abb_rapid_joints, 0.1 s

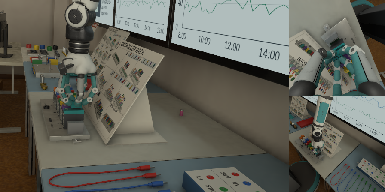R joints 42 70 125 -12 -13 -124, 269 -173 881, 1 6 -100, -6 100 6, 11, tips 0 -14 147, 21 -6 146, 7 11 145, -6 11 144, -20 -6 145. Torso joints 983. Base. Camera 124 -1185 1160, 32 92 -24, 95 -31 9
MoveAbsJ [42.3,70.4,124.6,-11.8,-13.4,-124.2], vmax, fine, tool0;
g_MoveTo 10.8;
Set_thumb [0.0,-14.2,146.5];
Set_index [21.3,-5.9,145.6];
Set_middle [6.8,11.2,145.2];
Set_ring [-6.4,11.3,144.1];
Set_little [-20.1,-5.7,145.0];
Set_torso [983.4];
Set_base [0.0,0.0,0.0];

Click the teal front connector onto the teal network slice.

MoveAbsJ [42.1,72.0,123.2,-11.5,-13.5,-124.4], vmax, fine, tool0;
g_MoveTo 6.9;
Set_thumb [0.0,7.7,132.6];
Set_index [-5.8,2.5,127.8];
Set_middle [-9.1,-12.0,124.9];
Set_ring [7.3,-9.8,126.8];
Set_little [6.8,2.5,127.4];
